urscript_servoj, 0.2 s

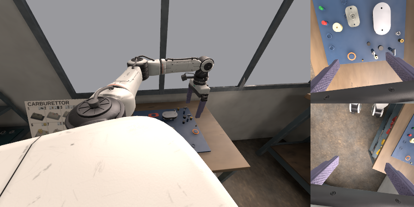R joints 132 5 -105 69 132 -97 61, 441 4 423, 0 0 -100, 0 100 0, 128. L joints 88 68 -86 84 90 -92 3, 476 455 175, -1 -2 -100, 21 98 -2, 128. Torso joints 383. Base. Head 70 38. Camera 100 81 585, 27 74 -61, 94 -34 0
servoj([2.3046, 0.0831, -1.8249, 1.1971, 2.3117, -1.6908, 1.0640]) # right
rq_move(0) # right
servoj([1.5293, 1.1881, -1.4949, 1.4578, 1.5756, -1.6092, 0.0597]) # left
rq_move(0) # left
set_torso([0.383])
set_base([0.000, 0.000, 0.0000])
set_head([1.2200, 0.6623])

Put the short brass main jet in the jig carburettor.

servoj([2.3057, 0.0822, -1.8241, 1.1959, 2.3123, -1.6918, 1.0640]) # right
servoj([1.5371, 1.1675, -1.4941, 1.4573, 1.5546, -1.6161, 0.0554]) # left
set_base([0.000, 0.000, -0.0003])
set_head([1.2186, 0.6625])
